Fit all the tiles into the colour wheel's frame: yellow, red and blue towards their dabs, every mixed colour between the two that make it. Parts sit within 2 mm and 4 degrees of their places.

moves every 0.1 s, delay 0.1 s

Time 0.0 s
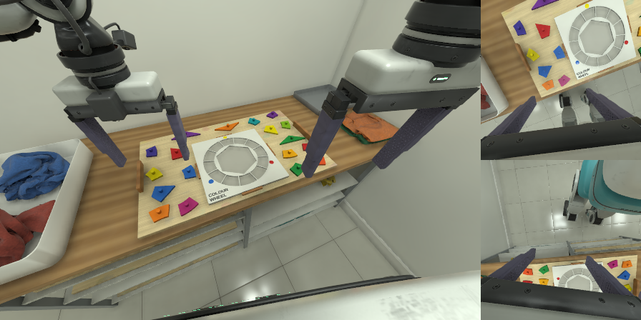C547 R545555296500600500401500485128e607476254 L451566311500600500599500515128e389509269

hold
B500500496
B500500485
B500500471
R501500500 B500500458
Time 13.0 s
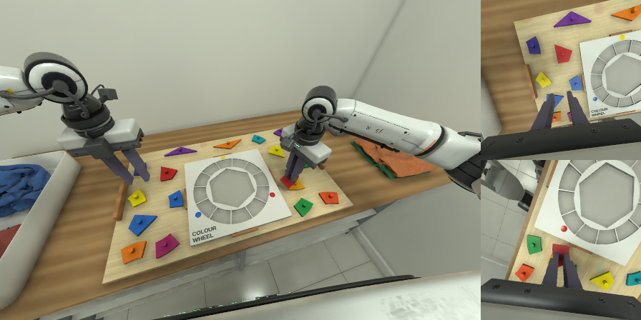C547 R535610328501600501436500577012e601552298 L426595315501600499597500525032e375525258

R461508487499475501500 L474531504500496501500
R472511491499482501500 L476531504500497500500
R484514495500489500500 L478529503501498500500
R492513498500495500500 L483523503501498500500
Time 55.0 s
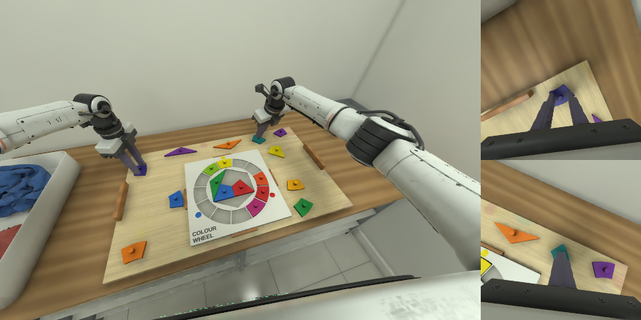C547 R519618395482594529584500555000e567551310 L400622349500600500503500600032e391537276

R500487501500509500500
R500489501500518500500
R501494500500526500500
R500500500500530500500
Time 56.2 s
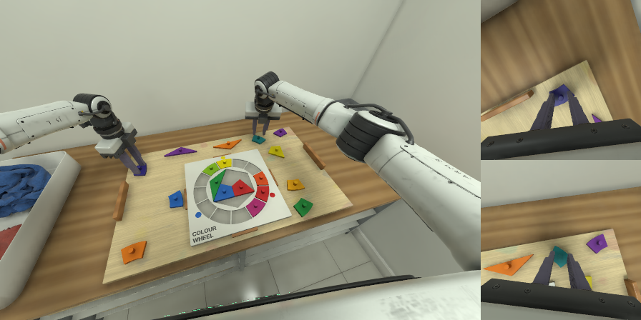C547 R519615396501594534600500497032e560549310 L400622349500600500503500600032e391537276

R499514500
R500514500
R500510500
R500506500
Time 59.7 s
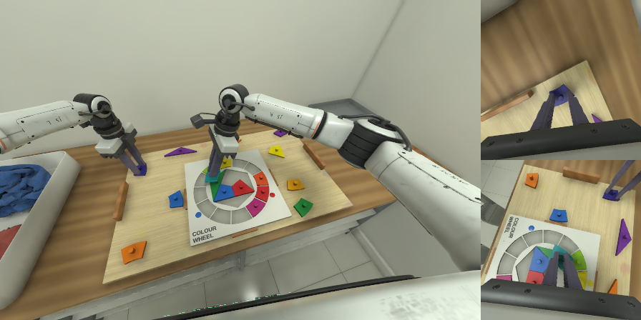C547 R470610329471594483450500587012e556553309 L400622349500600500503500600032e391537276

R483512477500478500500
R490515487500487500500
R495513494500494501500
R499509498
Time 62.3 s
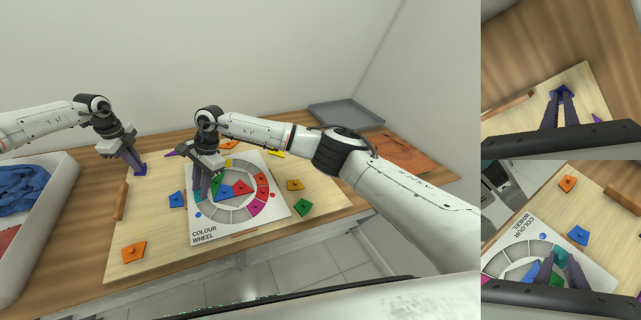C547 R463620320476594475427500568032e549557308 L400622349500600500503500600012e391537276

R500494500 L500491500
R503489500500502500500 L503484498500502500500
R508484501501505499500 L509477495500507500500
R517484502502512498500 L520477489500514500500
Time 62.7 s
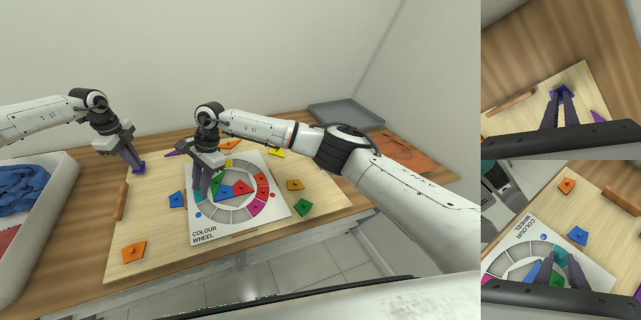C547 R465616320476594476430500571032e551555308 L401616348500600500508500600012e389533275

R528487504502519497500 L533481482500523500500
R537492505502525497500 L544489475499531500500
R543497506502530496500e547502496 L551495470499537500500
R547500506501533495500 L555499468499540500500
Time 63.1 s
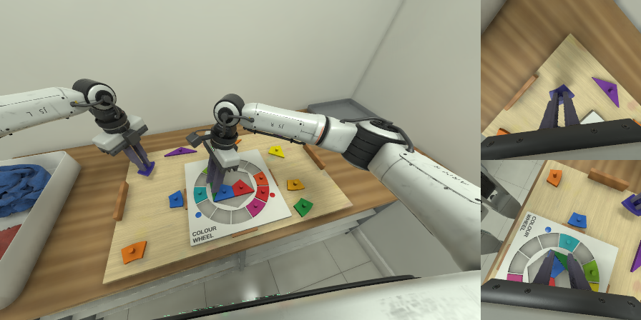C547 R480612323474596490460499592032e570554309 L419610338499600501551500586012e386529271

R548500506501534494500 L557501468499541499500
R548500506500534494500 L557501468499541499500e509496508
R548501506499533494500 L557500467499541500500
R548501506499533494500 L557500467499541500500
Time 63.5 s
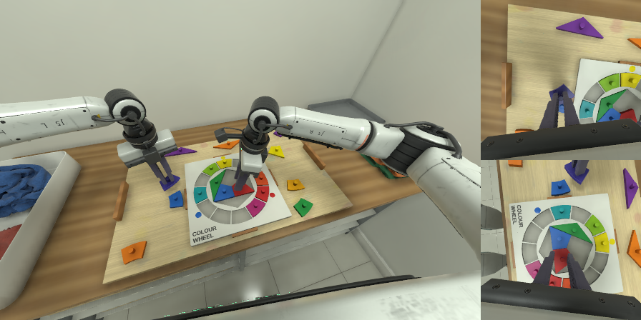C547 R499612325479598501505500600032e584554306 L441610325499600501589500546012e388528273

R548500506498534494500 L556500468499540499500
R548500506497534494500 L555501469500540499500
R548500506497533494500 L555501469500540500500
R548501506496533495500 L551503471499537500500e535499520
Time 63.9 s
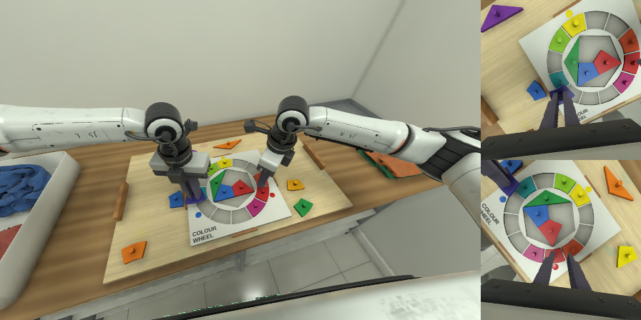C547 R523612328491599507559500581032e600552299 L470611309499600501597501478012e401528283

R548503506496533496500 L543508475499530499500
R545504505496532496500 L530512482500521499500
R540504504496528497500 L517514490500513499500
R531504504496522498500 L508513496500506500500
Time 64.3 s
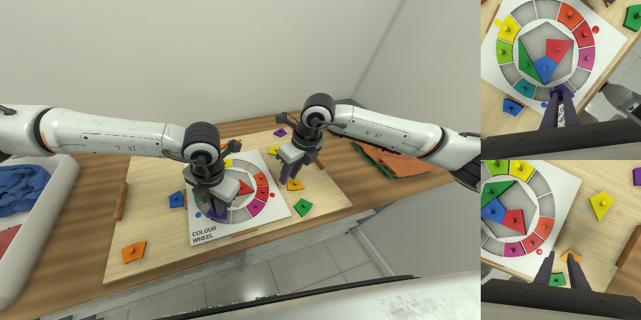C547 R543614331499600503589500545032e609550292 L484615301500600500584500445012e412530289

R520503503497514499500 L502509500
R510502502499507499500 L500505500
R504501500
hold
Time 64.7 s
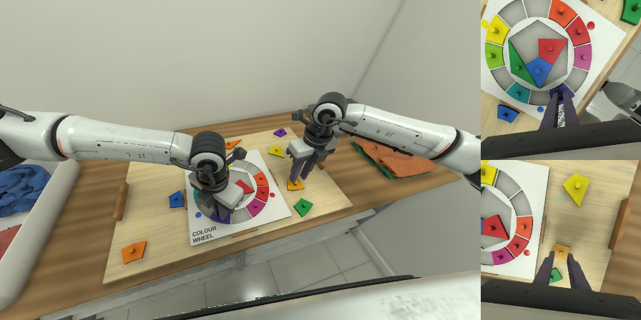C547 R548614332500600500595500532032e611550290 L484618301500600500583501444012e413532289

R500500500
R500500500500500500500
R499503500 L500501501
R499509500 L500502501
R500514501 L500504500
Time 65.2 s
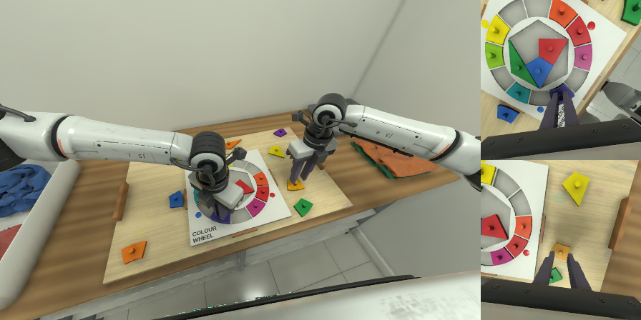C547 R548616332500600500595500532032e611551290 L484618301500600500583501444012e413532289

R500516501 L500505500
R499514500 L500505500
R500509500 L500505500
R500504500 L500504500
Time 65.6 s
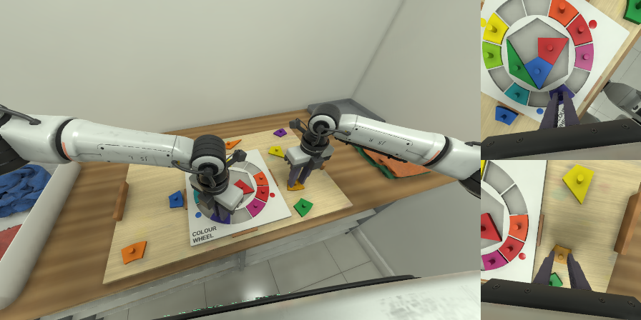C547 R548622332500600500595500532032e611553289 L484621301500600500583501444012e413533289

hold
hold
R500500500500500500468 L500500500500500499520
hold
hold
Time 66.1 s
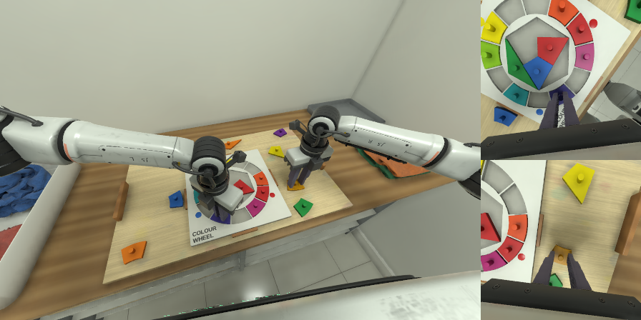C547 R548622332500600500595500532032e611553289 L484621301500600500583500444012e412533289

hold
hold
hold
hold
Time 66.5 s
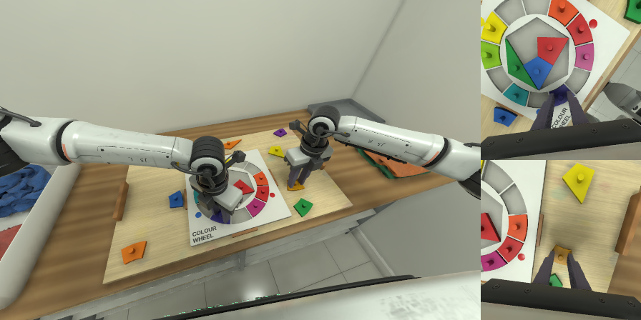C547 R548622332500600500595500532024e611553289 L484621301500600500583500444032e412533289

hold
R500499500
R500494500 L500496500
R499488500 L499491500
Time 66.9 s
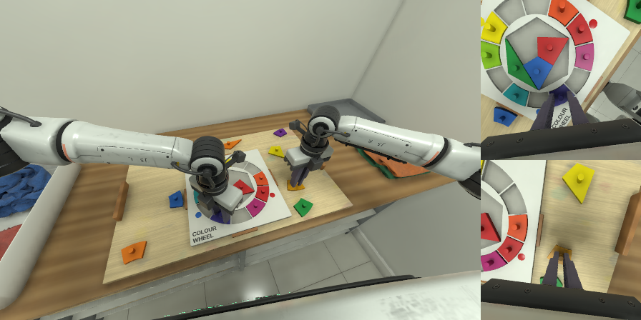C547 R548622332500600500595500532012e611553289 L484621301500600500583500444032e412533289

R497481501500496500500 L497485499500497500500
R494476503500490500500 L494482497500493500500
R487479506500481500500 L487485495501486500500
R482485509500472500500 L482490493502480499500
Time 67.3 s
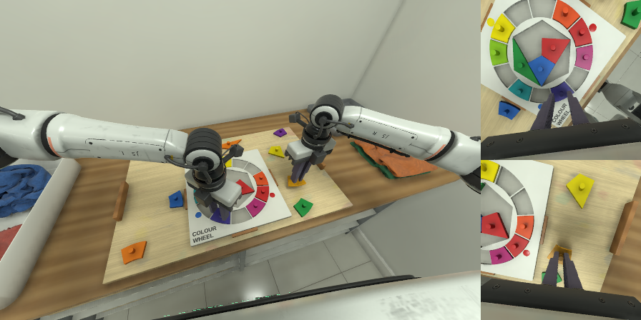C547 R546613333500600501591500542012e609550292 L482614300500600501587500451032e408529287

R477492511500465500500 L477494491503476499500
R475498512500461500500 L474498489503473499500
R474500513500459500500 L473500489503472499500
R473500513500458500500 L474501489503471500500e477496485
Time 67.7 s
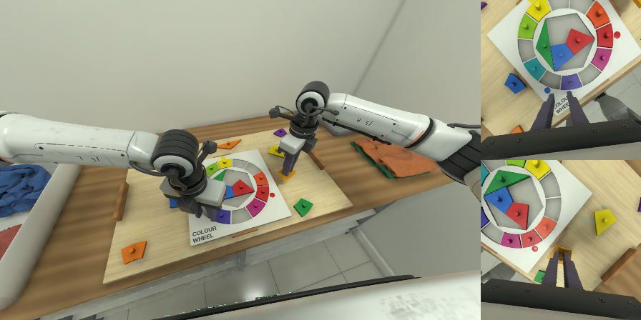C547 R536611337500600500555500583012e599549300 L472612296501600506599500487032e397528281

R474500513501458500500e475494515 L474501489503471501500
R474500513501459500500 L473500489503471501500
R474499513500459500500 L473500489503471501500
R473500512500458500500 L473500489503471502500
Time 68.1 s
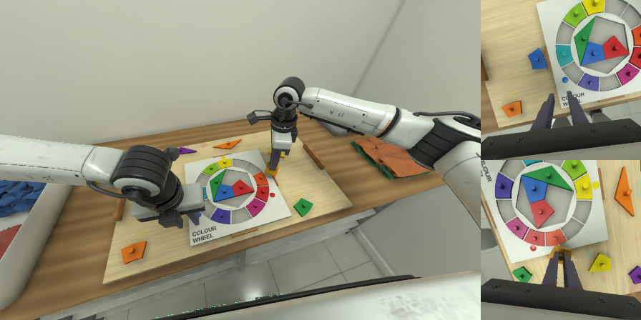C547 R524610343500600500495500600012e587547306 L460612291497599511595500531032e389527274

R474500513501458501500 L473500489503472502500
R474500513501459501500 L473500489503472502500
R474500512500459500500 L473500489502471503500
R474500512500458500500 L474500489502471503500
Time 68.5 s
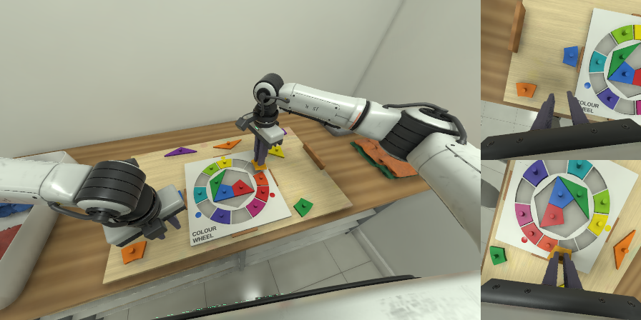C547 R513610349500600500437500577012e575546309 L448612286489599513573499569032e382528268

R474501513500458500500 L474501489502471503500
R474502512501460500500 L473501488501471503500e491500487
R478505511501466500500 L473502489501471504500
R483509509501472500500 L474503489501472504500
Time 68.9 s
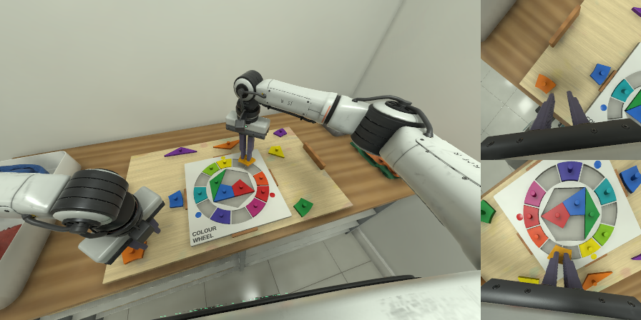C547 R501611354500600500404500527012e562544311 L436612281480598508536500593032e378528262

R489513506500482500500 L476504490501475504500
R494514502500491500500 L480504492500478503500
R498511501500496501500 L486504494500485502500
R500507501 L491502496500491501500
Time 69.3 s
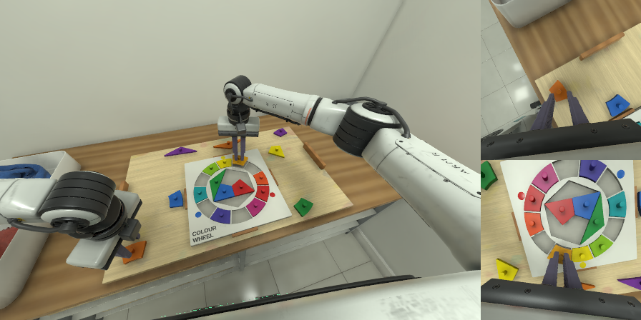C547 R497616356500600500400500503012e557546311 L427614277474596500500500600032e374530256

R501504500 L496501498500496501500
hold
hold
hold
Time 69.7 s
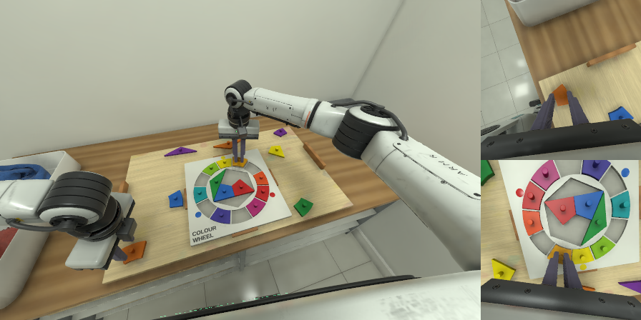C547 R497618356500600500400500503012e557547311 L425614276472596499494500600032e374531256

R500501500 L500505501
R500503500 L501510501
R500505500 L501514501
R500505500 L501514500
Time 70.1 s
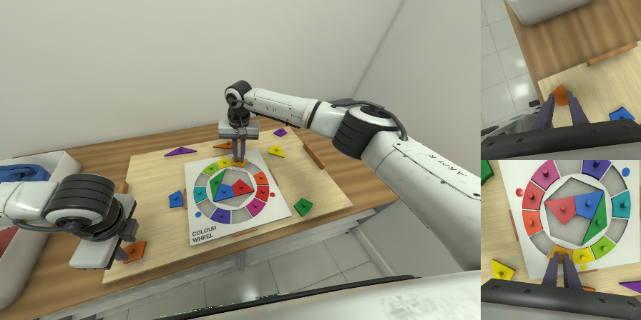C547 R497618356500600500400500503012e557547311 L425616277472596499495500600032e374532257

R500505500 L500510500
R500504500 L500506500
R500502500
R500501500 L500501500
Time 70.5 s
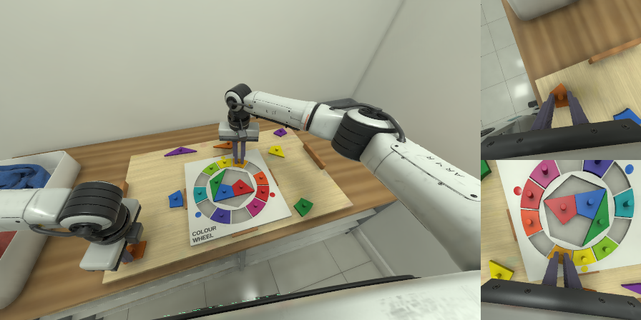C547 R497620356500600500400500503012e557548311 L425621277472596499495500600032e375534258

hold
hold
R500501500500500500520 L500500500500500500468
hold
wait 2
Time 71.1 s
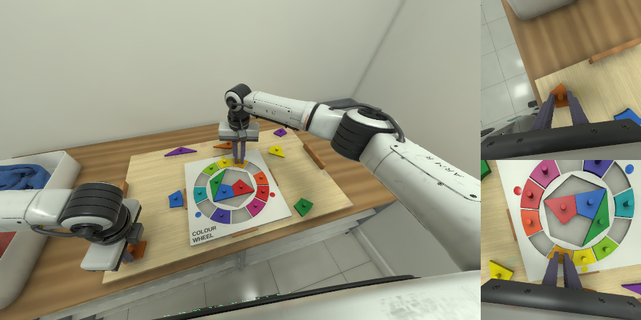C547 R497620356500600500400500503012e557548311 L425621277472596499495500600020e375534258

hold
hold
R500499500 L500499500
R500495500 L500494500e499494499
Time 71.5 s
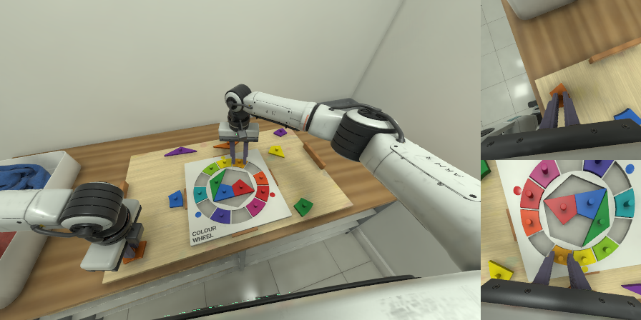C547 R497621356500600500400500503032e557548310 L425621277472596499495500600012e375534258

R501491501500501500500 L501487501e500490500
R502486503500504500500 L505481504500501500500
R505482505499509500500 L510477509500504500500
R511484511497519500500 L520479517500508500500
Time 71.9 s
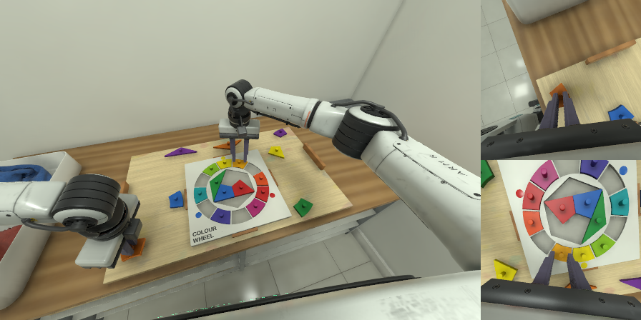C547 R498615357500600499400500510032e557546311 L427614279473596500497499600012e376530259

R516489516495527501500 L529485525499511500500
R519494520495533502500 L537492532499514500500
R521498522495538503500 L542498536500516500500e539495538
R522500523495539504500 L545500537501517500500
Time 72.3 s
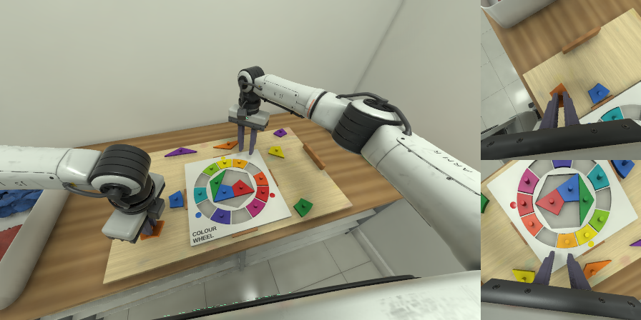C547 R505612364496600493413500549032e556544311 L440610290472596503515501599012e385528270

R522500523496539504500 L545500538501517499500
R522500523497539505500 L544500537501517499500
R523500524498539506500 L543500537501517499500
R523500524498539506500 L544500538501517499500
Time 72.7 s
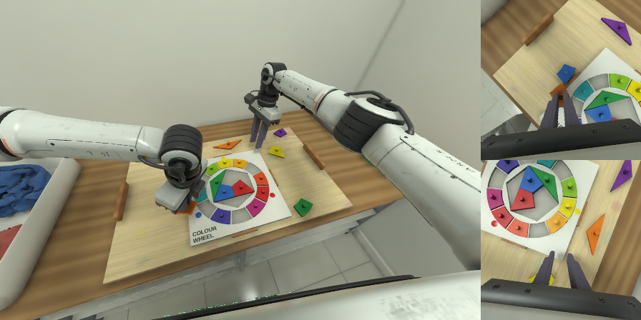C547 R516612376482598493464500593032e558543311 L462610308475596511542501591012e408528287

R523500524499539506500 L544500538501517499500
R522500524500539506500 L543500538501517500500
R523500524501540506500 L543500538501517500500
R522500524502540506500 L544500538501517499500
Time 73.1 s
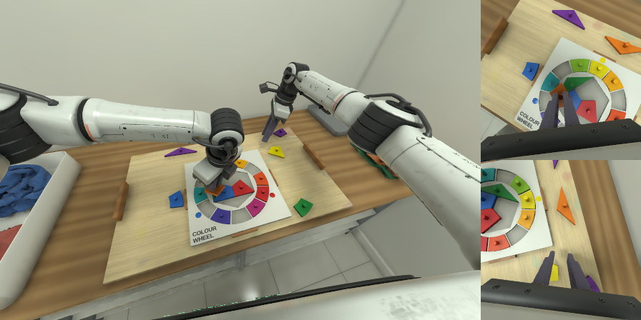C547 R526612387473596507524500597032e568545311 L482610325478596517564501577012e426529293

R523500524503539506500 L543500539501517499500
R523500525504539505500 L543501539501517499500
R523501524505540504500 L542502537501516500500
R523502523505540504500 L536506532502514500500
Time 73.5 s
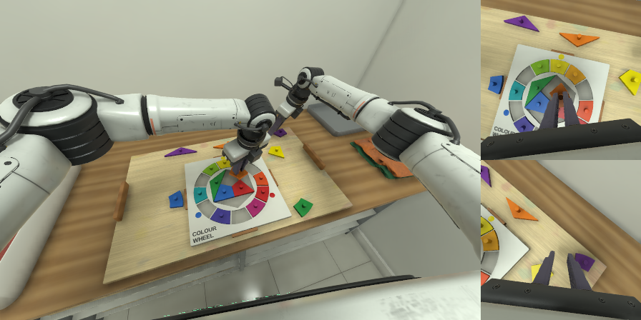C547 R536612397476593528575499566032e580547308 L501610341483596521581501558012e446532294

R523503523506539504500 L528510526502512499500
R520504522506536503500 L517514518501508499500
R517504519505531502500 L508515510501504500500
R512503513503522501500 L502512505
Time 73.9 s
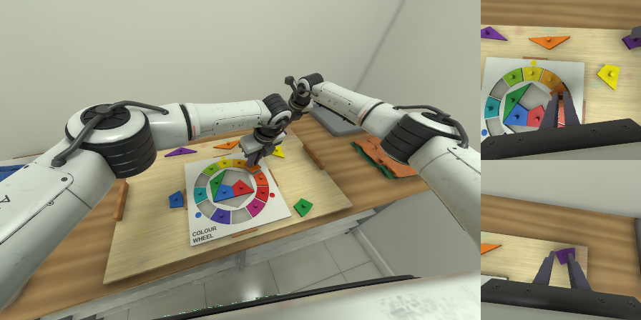C547 R544614406490589544597500523032e582548307 L510615349487596523588500548012e456536293

R508502507502513500500 L500508502
R503501503501506500500
R501500501
L499500500
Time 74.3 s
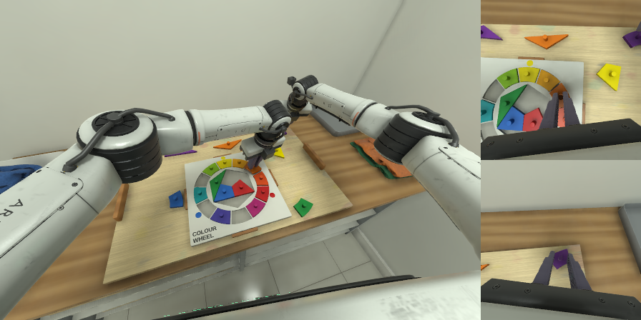C547 R547615409497588547600500506032e579548308 L510617350487596524588500547012e458539292

hold
hold
hold
R500505500 L500501500
R501511500 L500503500
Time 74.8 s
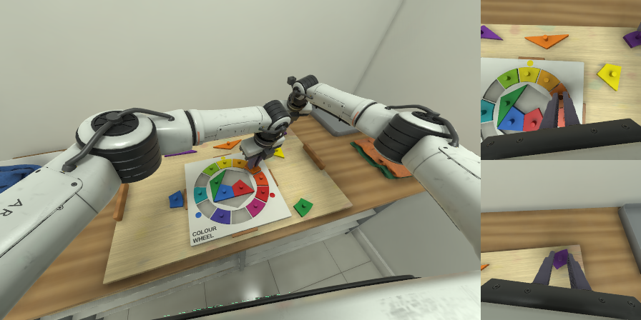C547 R547615409497588547600500506032e578548308 L510618350487596524588500547012e458539292

R500514500500500499500 L501505500
R500514499 L501506499
R500510500 L500505499
R500505500 L500504500
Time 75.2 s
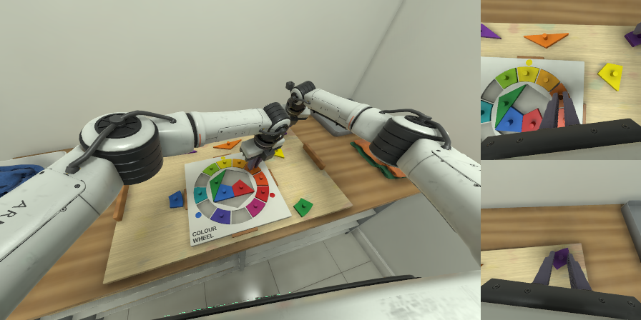C547 R548620409498588547600499506032e577551308 L510620349487596525588500547012e458540292

R499502500
L500501500
hold
hold
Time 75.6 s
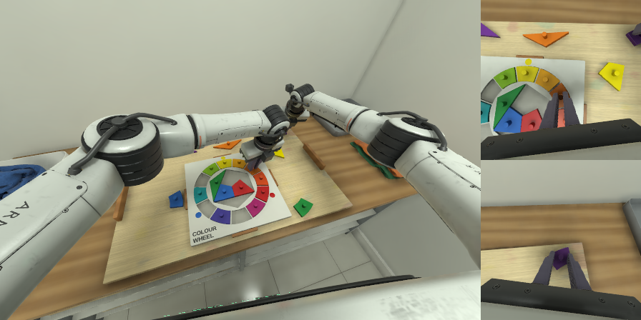C547 R547621409498588547600499506032e577551308 L510620350487596525588500547012e458540292

R500500500500500500468 L500500500500500500520
hold
hold
hold
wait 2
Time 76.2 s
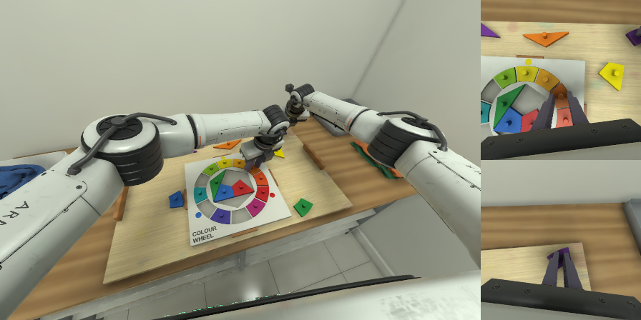C547 R547621409498588547600499506012e577551308 L510620350487596524588500547032e458540292

R500497500 L500498500
R500492500 L500494500
R499484496500498500500 L497489498500497499500
R496477491500493500500 L492485496499493499500
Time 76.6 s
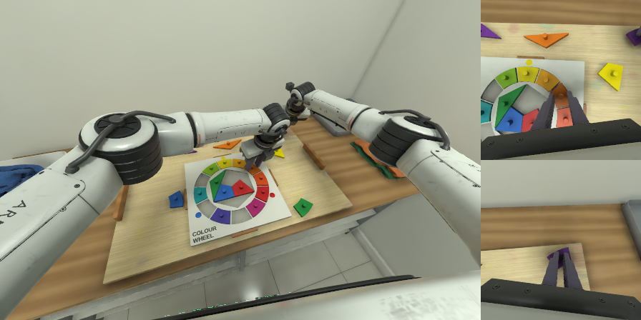C547 R547618408497588547600499507012e579549308 L510618349487596524587500549032e457539292

R491477481500485500500 L482484492498486499500
R485482469500477501500 L471487486497478498500
R479488458499469501500 L461492481496470497500
R475496449499462500500 L454497477496464496500
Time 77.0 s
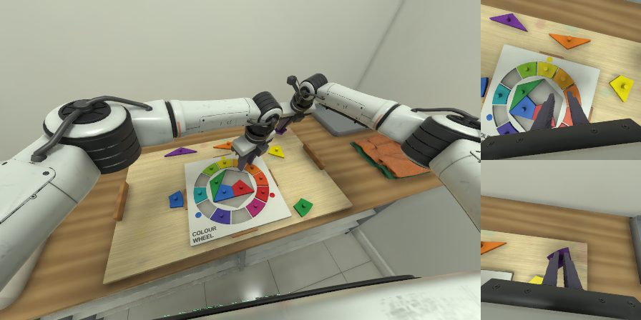C547 R541609396482588544592499539012e594547303 L498612343484597516567499574032e445535294

R474501445499458500500 L451500475496461495500
R473501444499458500500 L450500475497460494500
R473501443499458500500 L450501475497460494500
R473500444499458500500 L449502475498460494500
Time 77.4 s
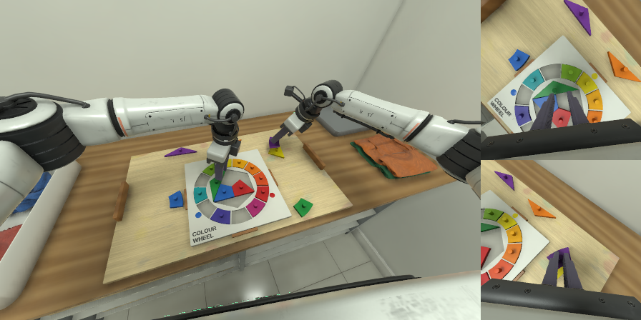C547 R530609371461588525552498586012e605549296 L476612332487599503513499599032e421535292

R473501444498457500500 L450502475499460494500
R473501443499457500500 L451503475500461494500
R473501443499458500500 L453504476501463495500e448500470
R473501444499458500500 L458505479501466496500
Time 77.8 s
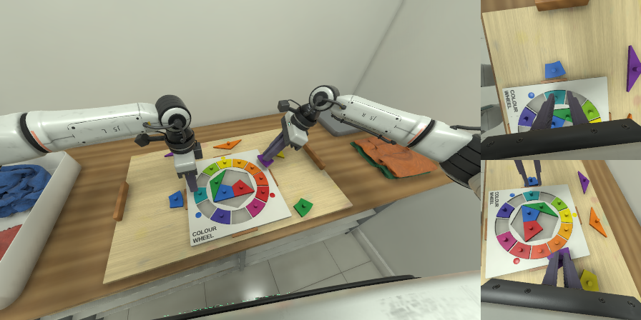C547 R519609346454589496490499599012e604551296 L454613321496600499456499590032e396535280

R474501444499458500500 L468504484501474497500
R475501444499458500500 L479503490501483498500
R475500445499459500500 L489502495500491499500
R475501446499459500500 L496501498500497500500
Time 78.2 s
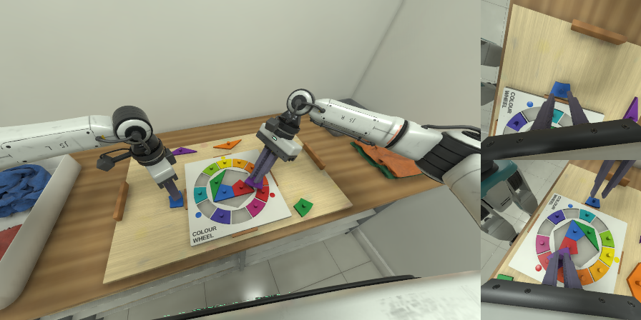C547 R508609321466589469432499574012e594553301 L444615316501600500432500573032e385536271

R477504450499463500500
R481508458499469500500
R487511471500478500500
R492514484500488500500
